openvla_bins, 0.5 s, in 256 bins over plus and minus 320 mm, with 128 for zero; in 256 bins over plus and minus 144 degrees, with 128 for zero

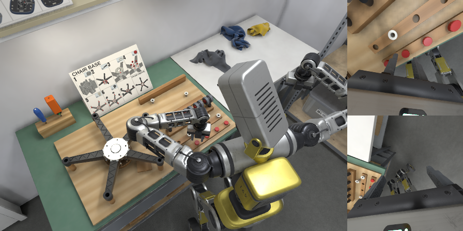R 582 -107 1137, 1 58 81, 96 23 -17, 110. L 124 120 1188, 1 58 81, 99 12 -9, 39. Base. Camera 1124, -1 -58 -81

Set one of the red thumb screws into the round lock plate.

128 128 128 128 128 128 255 129 130 131 128 128 128 90 128 128 128
